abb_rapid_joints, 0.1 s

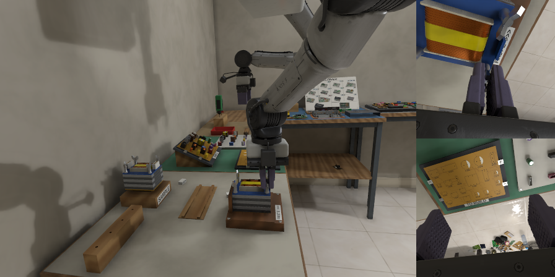R joints -42 9 1 139 7 -97 6, 143 -259 253, 0 0 -100, 1 -100 0, 94. L joints -45 41 -36 114 -3 -57 154, -1 264 109, 0 1 -100, -98 -19 0, 7. Torso joints 656. Base. Camera -59 857 379, 32 -92 -25, -95 -31 -7
T_ROB_R: MoveAbsJ [-41.7,8.5,0.8,139.1,7.0,-96.8,5.7], vmax, fine, tool0;
T_ROB_R: g_MoveTo 94.0;
T_ROB_L: MoveAbsJ [-44.9,41.1,-35.7,114.1,-2.7,-57.0,154.5], vmax, fine, tool0;
T_ROB_L: g_MoveTo 7.2;
Set_torso [656.2];
Set_base [0.0,0.0,0.0];

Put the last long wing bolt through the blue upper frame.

T_ROB_R: MoveAbsJ [-41.7,8.6,0.9,139.2,7.0,-96.9,5.6], vmax, fine, tool0;
T_ROB_L: MoveAbsJ [-39.8,45.3,-43.9,113.7,-4.0,-57.0,138.5], vmax, fine, tool0;
T_ROB_L: g_MoveTo 0.3;
Set_base [0.0,-0.1,0.0];
